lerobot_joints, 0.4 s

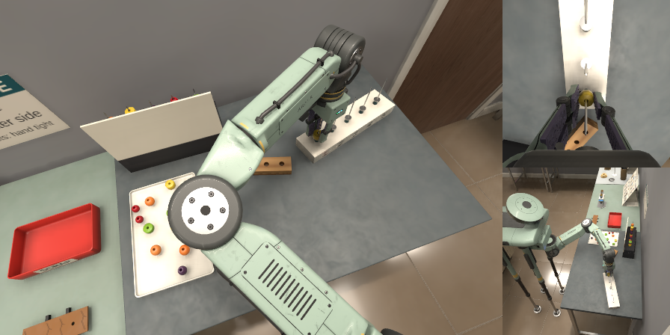R joints -37 109 85 98 -109 -92 14, 714 -128 933, 0 0 -100, -97 -23 0, 24. Torso joints 618. Base. Camera 382 125 1486, 48 -8 -88, -34 -94 -10
{"j1.pos": -36.9, "j2.pos": 108.7, "j3.pos": 84.9, "j4.pos": 98.4, "j5.pos": -109.1, "j6.pos": -91.9, "j7.pos": 14.2, "grip.pos": 20, "t1.pos": 618.0, "forward.pos": 0.0, "left.pos": 0.0, "turn_left.pos": 0.0}

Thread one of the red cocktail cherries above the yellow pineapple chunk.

{"j1.pos": -36.9, "j2.pos": 108.7, "j3.pos": 84.8, "j4.pos": 98.3, "j5.pos": -109.1, "j6.pos": -92.0, "j7.pos": 14.2, "grip.pos": 28, "t1.pos": 618.0, "forward.pos": -0.1, "left.pos": 0.1, "turn_left.pos": 0.0}
